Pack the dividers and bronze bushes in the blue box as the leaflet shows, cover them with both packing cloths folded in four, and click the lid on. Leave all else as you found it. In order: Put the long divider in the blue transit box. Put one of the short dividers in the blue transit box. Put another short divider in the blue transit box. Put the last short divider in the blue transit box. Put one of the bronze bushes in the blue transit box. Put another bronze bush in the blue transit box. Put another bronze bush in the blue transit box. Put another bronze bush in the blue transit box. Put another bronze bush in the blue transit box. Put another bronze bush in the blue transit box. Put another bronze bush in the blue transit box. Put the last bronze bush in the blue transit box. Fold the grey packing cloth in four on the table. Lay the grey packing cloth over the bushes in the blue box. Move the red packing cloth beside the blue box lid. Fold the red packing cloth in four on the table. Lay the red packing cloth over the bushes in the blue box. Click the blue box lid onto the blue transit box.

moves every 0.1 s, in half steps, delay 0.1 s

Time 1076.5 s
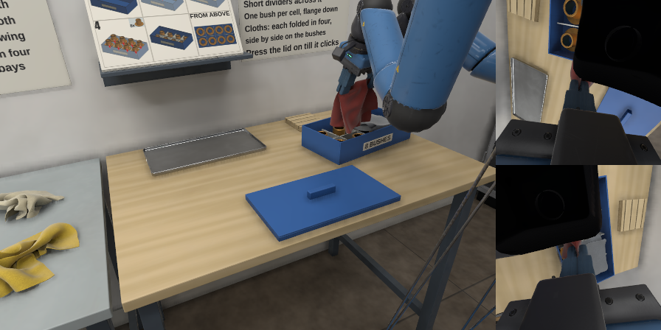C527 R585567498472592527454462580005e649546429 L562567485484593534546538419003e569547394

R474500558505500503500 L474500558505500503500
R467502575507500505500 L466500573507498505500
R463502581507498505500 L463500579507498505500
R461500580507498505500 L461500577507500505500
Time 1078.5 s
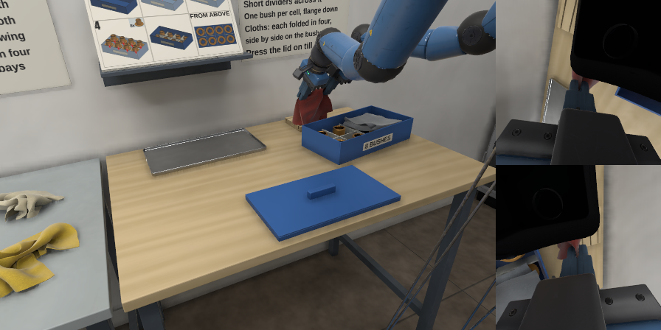C527 R564585544463584541457446572005e634529455 L541585530475584548543554428003e564534421

R520520469497500497500 L519520467
R519520470497500497500 L517522468496498498500
R517522468496500498500 L519522470496498498500
R519522467496500498500 L519520470496500498500
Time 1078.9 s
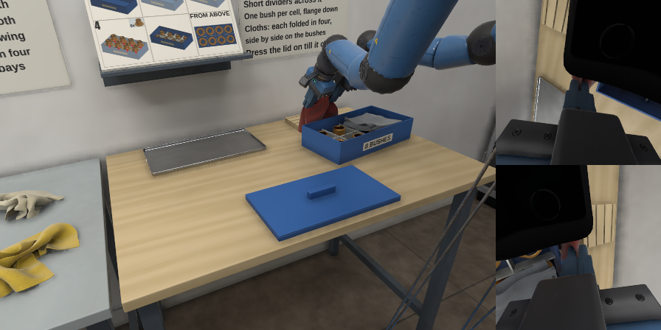C527 R568590537465585539456449573005e637534449 L545590523475586545544551426003e565538416

R519520470 L517520468496500498500
R519518470497500497500 L517520468497500497500
R519518467495500497500 L517518468497500497500
R517518468496500498500 L517518468496500498500
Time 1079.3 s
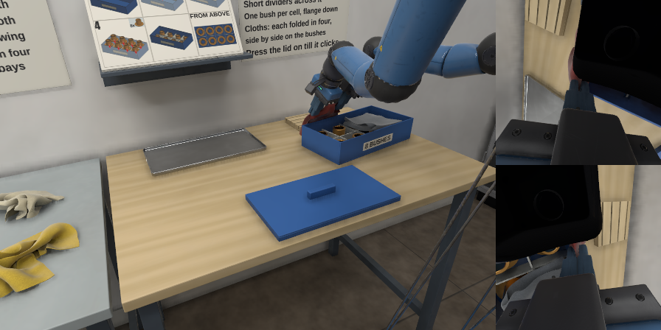C527 R573594530466587536455451575005e641538444 L549594516477587543545549425003e566541410

R519520470496500498500 L519518467496500498500
R520518469497500497500 L519516470496500498500
R519514470497500497500 L519518470495500497500
R519516467495500497500 L517516468
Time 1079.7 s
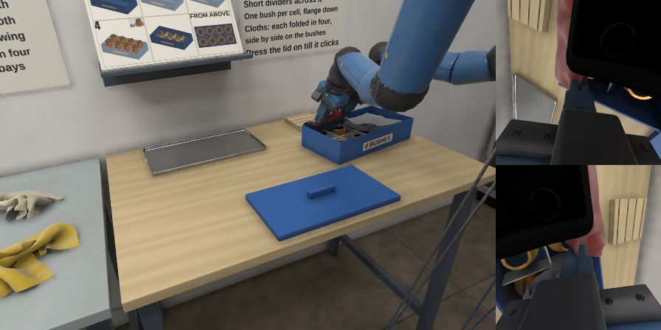C527 R577599523468588534454454576005e645542439 L553598509479589540545546423003e568543405

R519514467495500497500 L519514467496500498500
R517514468496500498500 L519514467495500497500
R519514470496500498500 L517514468495500497500
R519512470495500497500 L517512471496500498500
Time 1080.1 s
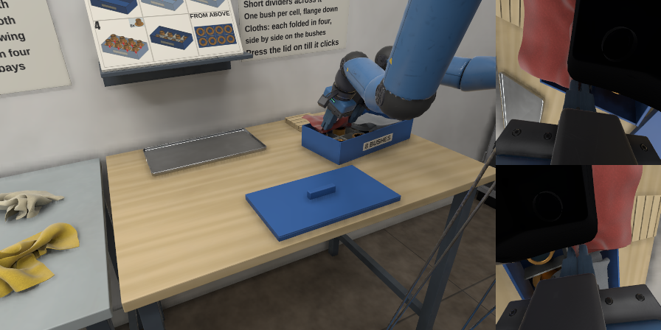C527 R581602516469590530453458578005e648544434 L558602502480591537546542422003e569545399

R519512470 L517512471496500498500
R516512473497500497500 L517512471495500497500
R516512473495500497500 L516512473495500497500
R516510475495500497500 L514510474495500497500
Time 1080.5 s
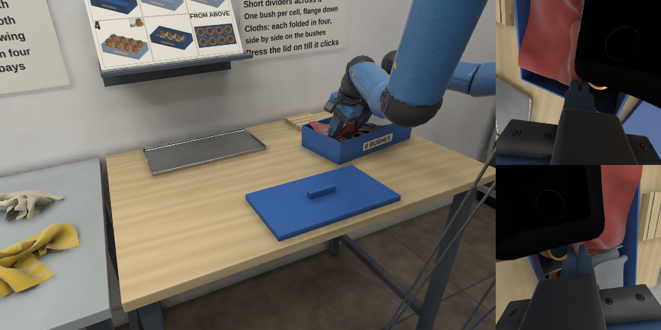C527 R585605509471592528453461579005e651546430 L562605495482592534547538421003e569547395

R514510480495500497500 L513508478
R511506482 L511508482497500497500
R509504486497500497500 L508506488
R506504492 L505504490497500500500
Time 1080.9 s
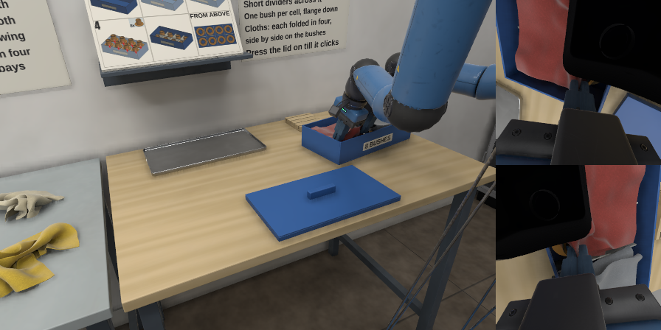C527 R587606505473593525452465580005e653547427 L564606491484594532548535420003e569548392

R502502496
hold
hold
hold
hold
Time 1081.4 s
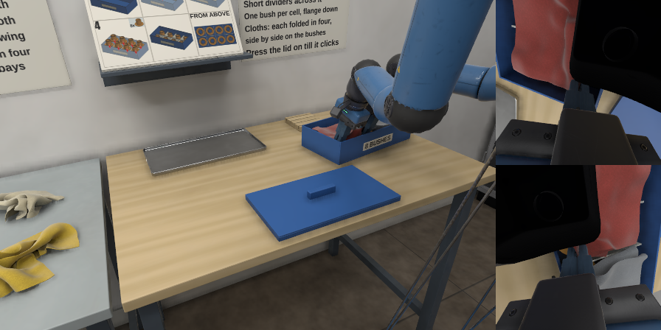C527 R588607504473593524452465580005e653547427 L565607490484594531548535419003e570548392

R501488501 L500488500
R500476503 L499476501
R498466504 L498466504
R497456505 L497456505
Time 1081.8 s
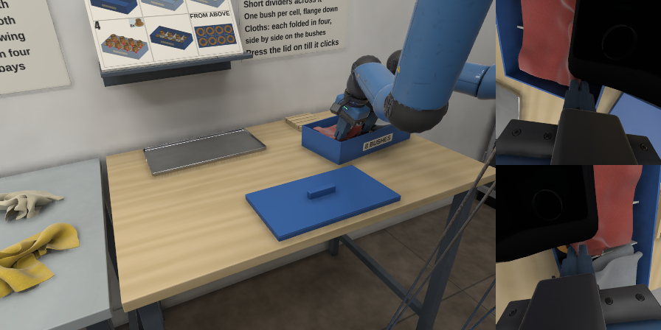C527 R588602504473593524452465580005e653547427 L564602490484594531548534419003e570548393

R497452505 L495450507
R497450505 L495450507
R498450504 L497450503
R500448500 L500448500
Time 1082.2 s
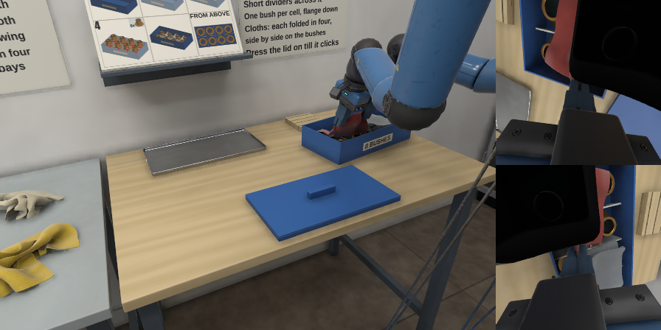C527 R587591506473593524452465580005e652547429 L564591492484594531548535419003e569547394

R502446496 L500448497
R503444495501500501500 L503446495501500501500
R503444495 L505444493504500502500
R506444492501500501500 L505444490
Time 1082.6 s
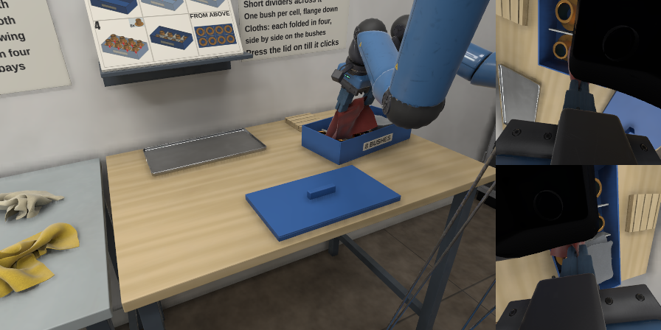C527 R587579505473593525452464580005e651546429 L564579491484593532548536420003e570547395

R506446489 L506446489501500501500
R509454484503500500500 L508452485
R517466474503502500500 L514466474
R524480460 L522482462500502500500
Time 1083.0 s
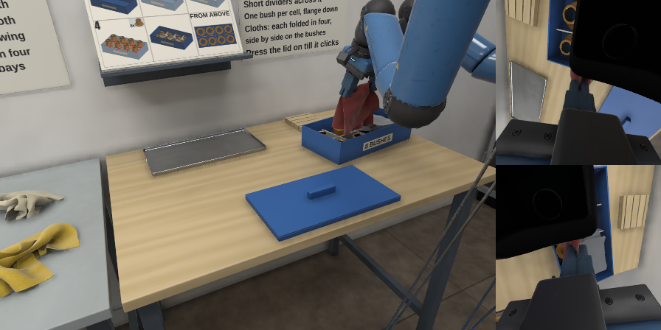C527 R590569501472592527453462580005e652547428 L566569487483593533547537420003e570547395

R528492451500502500500 L530492452
R533498444 L533498447500502500500
R535500443500502500500 L533502444500502500500
R533502447499504499500 L530502447500502500500
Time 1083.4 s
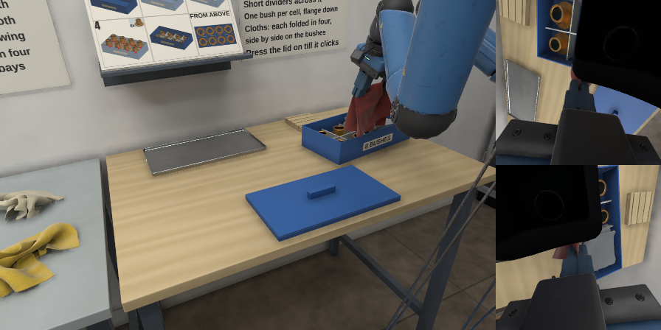C527 R597568489472592528454462580005e660550418 L573568476484593534546538419003e571549385

R527510455496504498500 L524510458497502500500
R520520466496502498500 L517520468496504498500
R512534481493502495500 L511532482493504495500
R506542492490504495500 L506542492490502495500
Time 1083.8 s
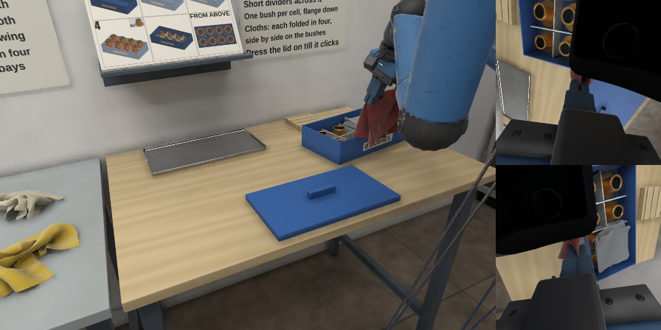C527 R601572481474593525455465582005e665551412 L578572468486594532544535417003e570550379

R503542497490502495500 L501542499490502495500
R501534499493502495500 L499534501493502495500
R501524499495502497500 L499524501495502497500
R500516497 L499516499
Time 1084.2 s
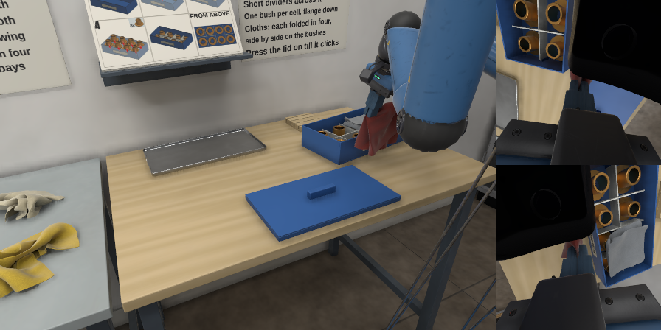C527 R602580480478595520456472585005e665551412 L578580468489596526544528415003e570550379

R501508499 L500508497
R501502499
hold
hold
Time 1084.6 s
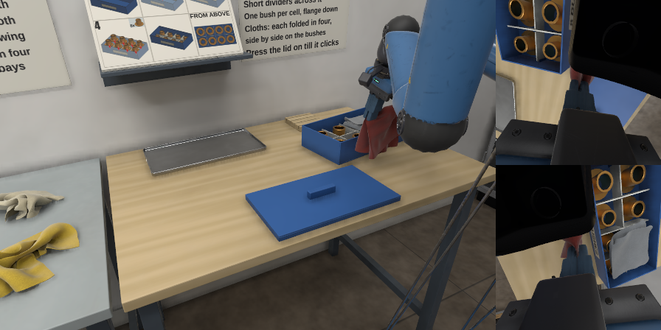C527 R602581480478595520456472585005e665551412 L578581468489596526544528415003e570550378

hold
hold
hold
hold
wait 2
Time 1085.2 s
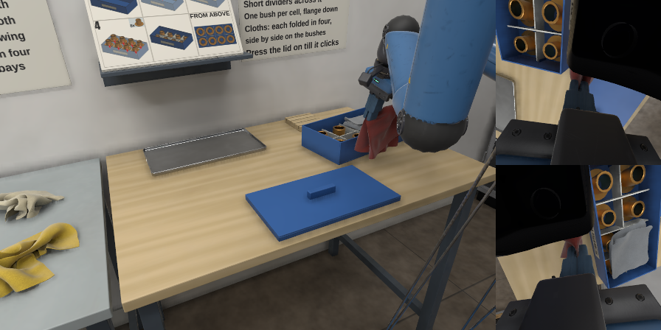C527 R602581480478595520456472585005e665551412 L578581468489596526544528415003e570550378

R495504507499500499500 L495504507497500500500
R492508515496500498500 L491508516
R487514525496500498500 L484512525496500498500
R481518530496500498500 L481518530495500497500
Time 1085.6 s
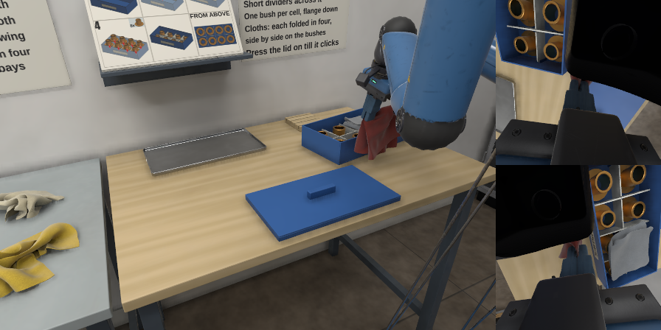C527 R601582482478596518456474586005e663550414 L577582470490596525544527414003e570550380

R481518533495500497500 L481518533495500497500
R481516533495500497500 L481518533496500498500
R481518530496502498500 L480518531496500498500
R481518530496502498500 L480516529496500498500
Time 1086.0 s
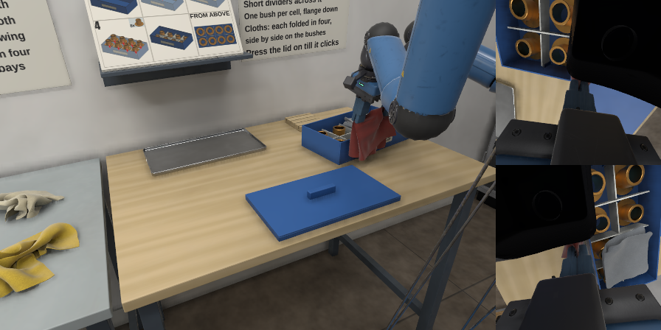C527 R596587491481597514455478587005e657549422 L572587478492598520545521413003e570548389

R483516529496500498500 L483516529496500498500
R483516529497500497500 L481518530496500498500
R483516532497500497500 L481518530
R483516532496500498500 L483516529499500499500
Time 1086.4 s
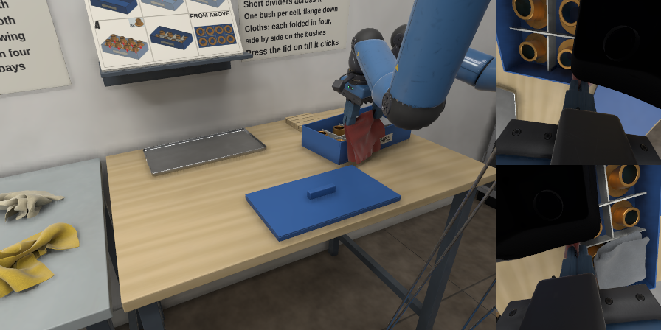C527 R592591497482598511455482587005e651546429 L567591485493598517545518413003e569546396

R483518529 L483516529497500497500
R484518527499500499500 L483516529
R484516527497500497500 L484516527497500500500
R483514529 L484516527497500500500
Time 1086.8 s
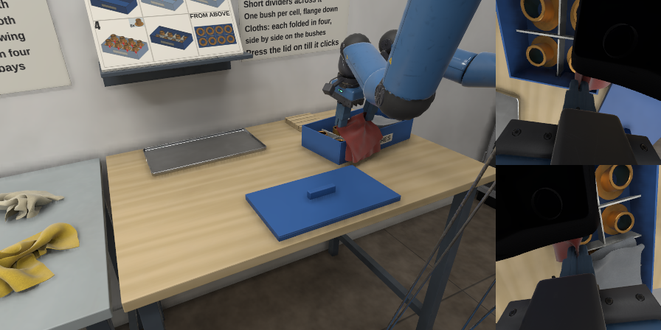C527 R588596504484598509455485588005e646543436 L564595492495599515545516412003e568544403

R484516527497500500500 L481516527
R484516527497500500500 L483516529499500499500
R483514529499500499500 L483514529
R483512529 L483512529497500500500
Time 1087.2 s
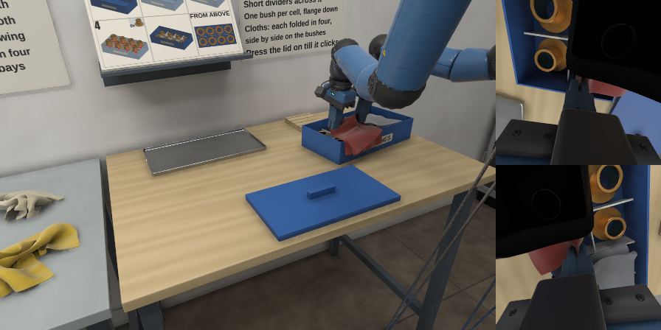C527 R584599510484599507455487588005e642539443 L560599498496599514545514412003e566541410

R483512529 L481512527
R483512529499500499500 L481512527
R484512527 L484512527
R484510527 L484512527499500499500
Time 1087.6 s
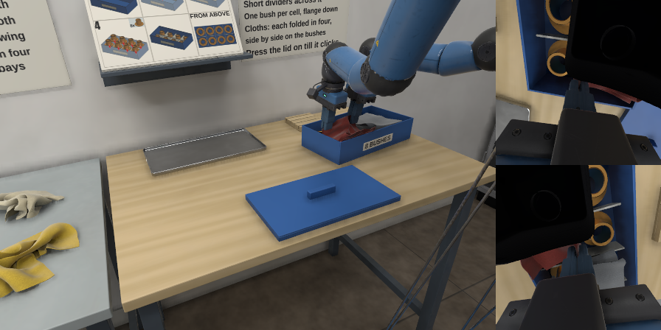C527 R580602517485599506454488588005e636534450 L556602504496599513545513412003e564536418

R484510527 L484510527
R486510526 L483510526
R486510523 L484510525
R486510523 L487508522
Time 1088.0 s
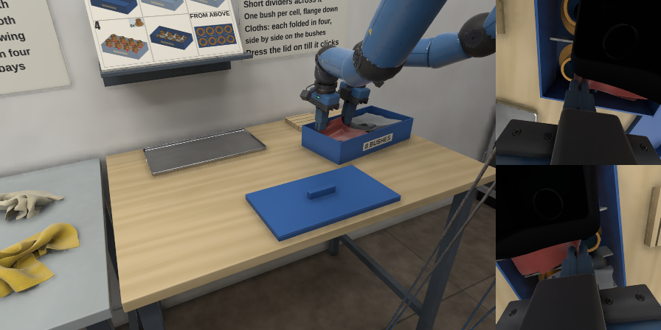C527 R576605523485599506454488588005e632527457 L552605511497599512545512412003e562530426

R489508521 L489508518
R492506515 L491506514
R495504510 L492504512
R495502507 L495502507
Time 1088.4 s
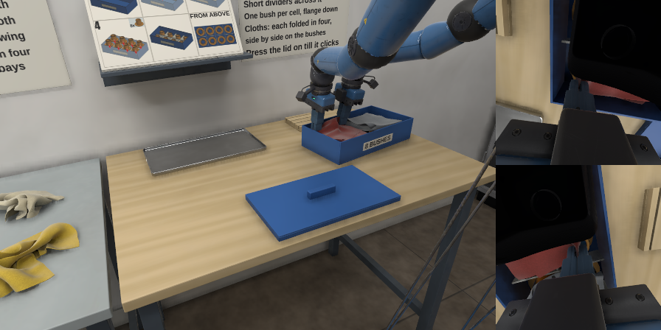C527 R574607526485599506454487588005e627519463 L550607514497599512545512412003e561526431

L497500503
R500498500
hold
hold
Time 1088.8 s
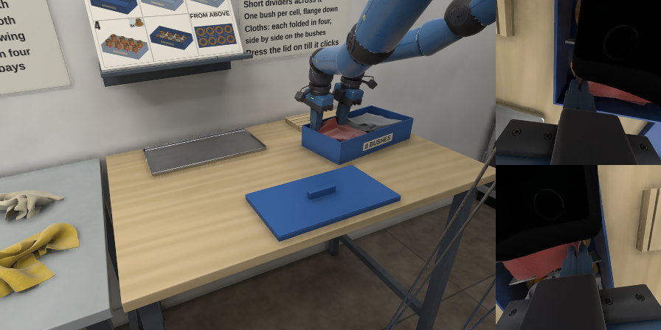C527 R574607527485599507454487588005e627518464 L550607515497599512545512412003e561525432

R499500501499500501514
R498500504
R498496507
R495490507
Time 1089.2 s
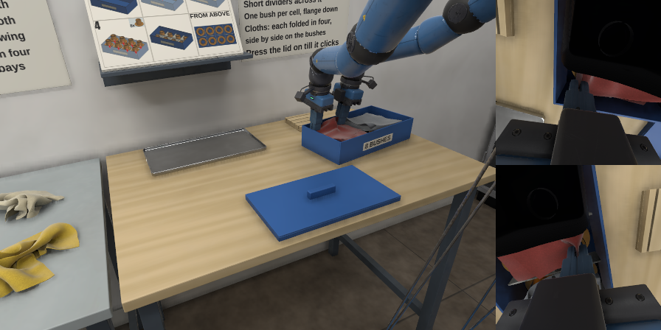C527 R574607528484599506454487588016e626515466 L550607515496599512545512412003e561525432

R495482507
R497476505499500499497
R497470505
R497464503
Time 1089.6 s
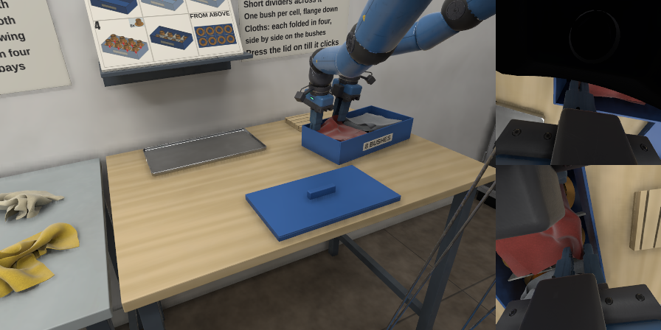C527 R573602529485599506454488588016e626515466 L550607515496599512545512412003e561525432

R506464495
R516462485
R527466473
R535472461
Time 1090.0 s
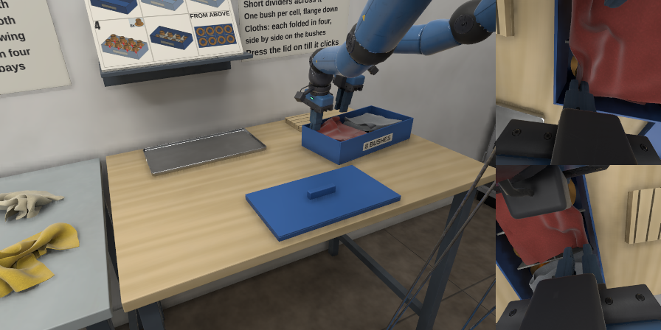C527 R576593526485599506454488588016e631525459 L550607515497599512545512412003e561525432

R541484453499500499503
R544494450
R538502458496500498500
R527508470495500497500
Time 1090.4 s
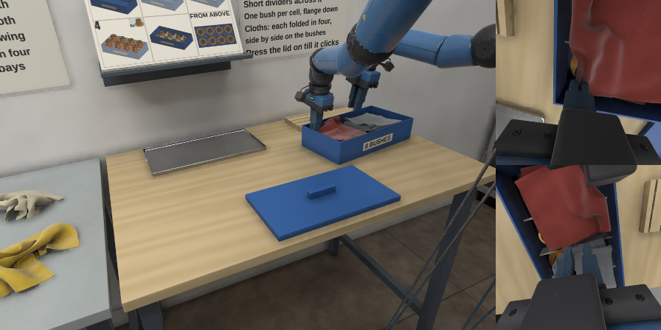C527 R585591516486599505455489588016e639536449 L550607514496599512545512412003e561525432

R514506485
hold
hold
hold
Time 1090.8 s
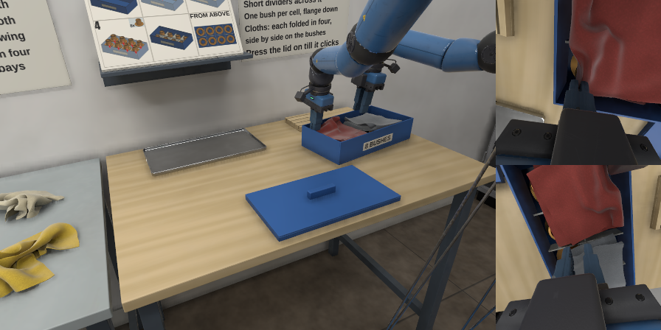C527 R586592515487599503454491589019e640537447 L550607515496599512545512412003e561525432

hold
hold
R494508505506498500500
R485520513510498499500
R478530520516498500500
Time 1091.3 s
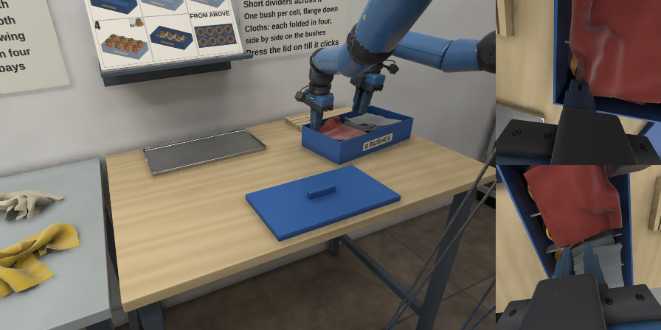C527 R585594516487599507454488588019e640536447 L550607515496599512545512412003e561525432

R473536527520496501500
R473536527523496501500
R476532524523496501500
R485530516514498501500
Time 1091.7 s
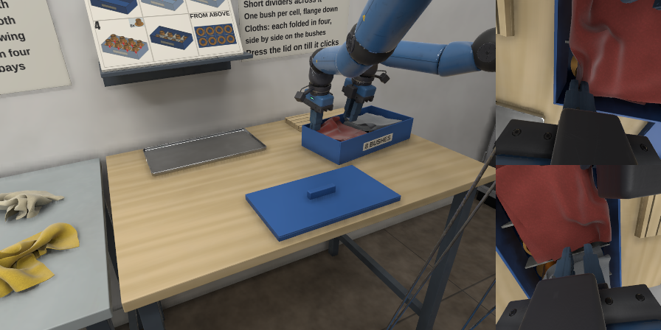C527 R579603522486597521451474583019e637535447 L550607515496599512545512412003e561525432

R493530507
R496528501
R499524499
R503514495
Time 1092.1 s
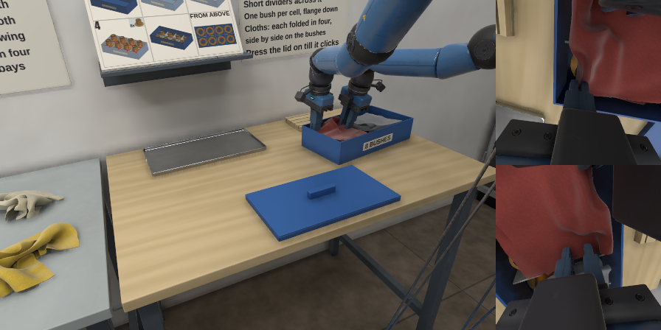C527 R578609523486596523451473583019e635534448 L550607515496599512545512412003e561525432

R506504489500500500497
R509506486
R509504486
R509500486500500500496
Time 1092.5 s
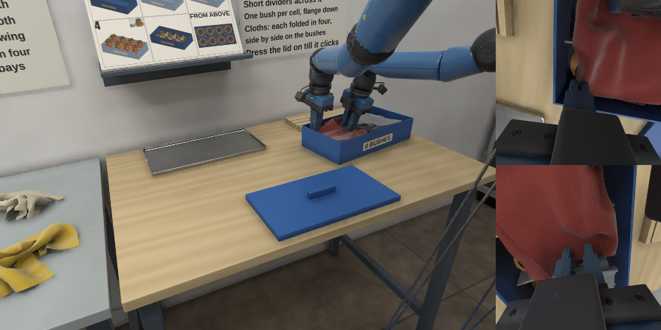C527 R580609520486596524451473583016e637536446 L550607514496599512545512412003e561525432

R509498486
R506488489500500500503
R505476493
R507468493
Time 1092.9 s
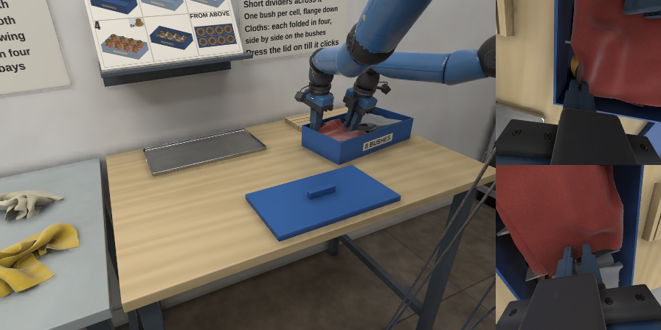C527 R581607518486596524451472583015e640539443 L550607515496599512545512412003e561525432

R509462492499500499500
R512456489495500497500
R515452490490500495500
R513460491493500495500
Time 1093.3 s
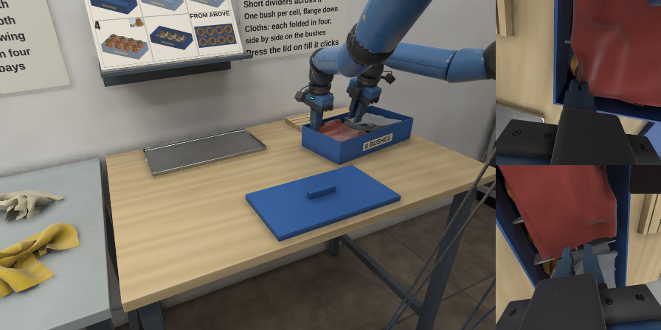C527 R584597516488597520451477584018e641540442 L550607515496599512545512412003e561525432

R509470495495500497500
R504484496
hold
hold
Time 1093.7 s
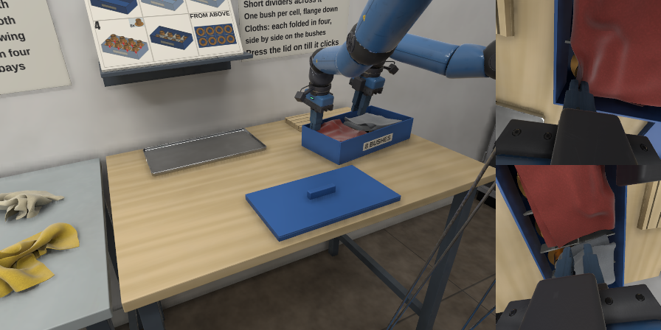C527 R585593515489598518450479584018e641540442 L550607515496599512545512412003e561525432

hold
L500500500500500500515
L500500503
L498496504
L497490505
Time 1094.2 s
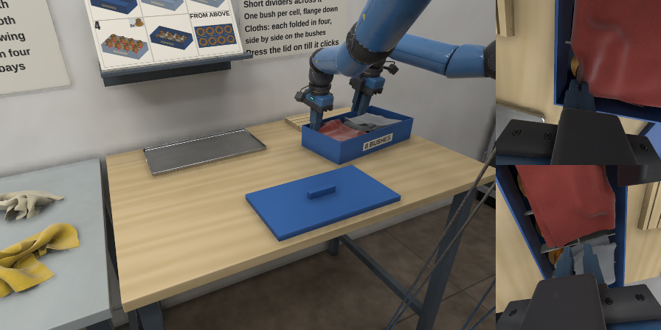C527 R585593515489598518450479584018e641539442 L550607515496599512545512412010e561524432

L497482505
L497476505
L497470503
R503496500 L499464501500500500507
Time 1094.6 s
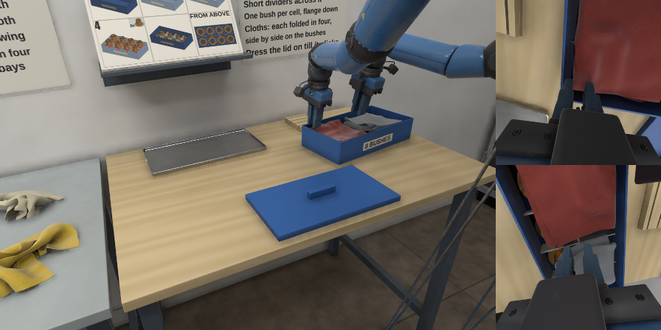C527 R585593515489598518450479584018e641539442 L549602516496599512545512412018e560524432

R512478505 L502456487
R519464510499500499500 L503454476497500500500
R514472506 L504470480
R504490502 L502490493
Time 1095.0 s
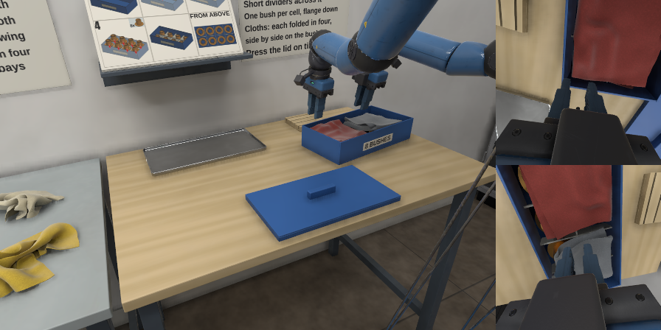C527 R588588516490598517450480584018e642539443 L549593513497599511545512412025e561529427

hold
hold
hold
hold
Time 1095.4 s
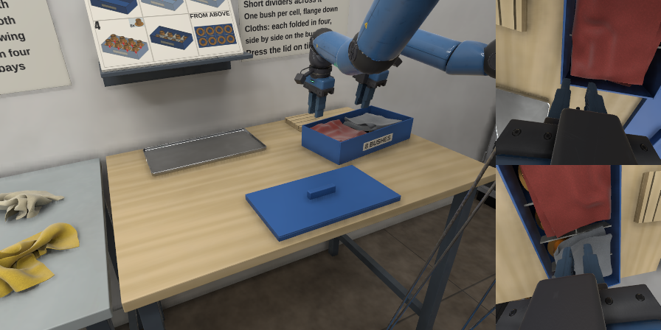C527 R588588517490598517450480584018e642539443 L549593513497599511545511412025e561529427

R518484511499500499500 L499486474499500499505
R537468523499500499496 L498476446497500497509
R548468530497500500500 L496484426496502498500
R555474534497500500483 L494494415494504500513
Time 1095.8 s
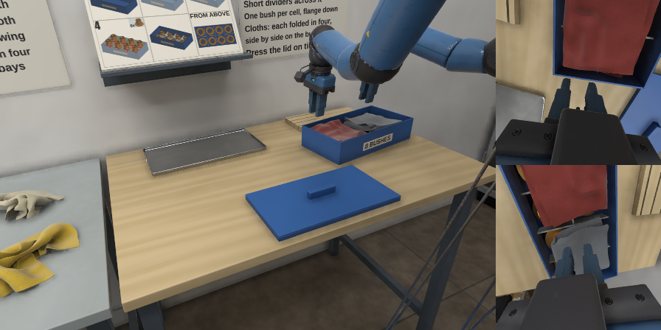C527 R595583521490598516450482585018e644539446 L549590503498600509545509411026e561535419

R559476539499500499500 L491500409
R558478542499500499500 L490502407494502500503
R558478542499500499500 L490502407494504500500
R559478539497500497500 L490500407494504500504
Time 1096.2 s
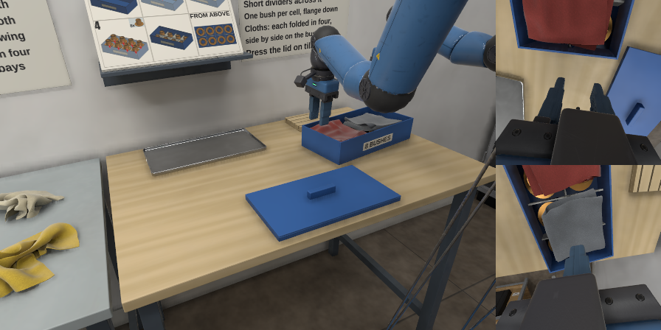C527 R608578530491599514450483585000e647537451 L547590483498600506543507410041e562544402

R559476539 L489500406493504498500
R559476539499500499500 L489502406493502498504
R557476540499500499500 L490502407494502500500
R557478540499500499500 L491502409494504500503
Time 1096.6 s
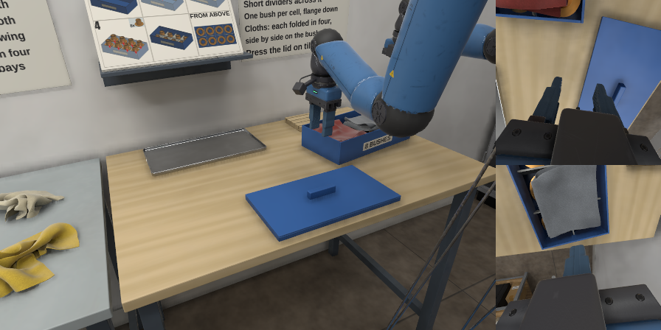C527 R621573539492599513449485585000e651534458 L544590463499600503540503409049e564549386

R554482537 L491508414
R550484533499500499500 L491516420496502498500
R548486530 L489524427
R544490528 L488530433
